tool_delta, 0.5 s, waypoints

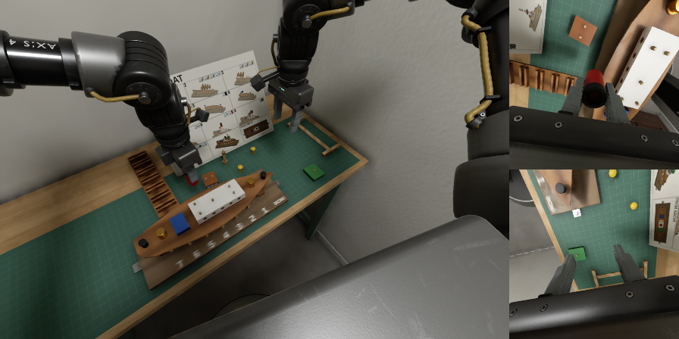R 85 381 464, 1 100 0, -57 0 82, 57. L -169 443 333, 1 100 1, 64 0 -77, 30. Base. Camera 599, 0 79 61, 100 0 0

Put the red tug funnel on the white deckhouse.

R500500500 L509582488499500539489 B500500500
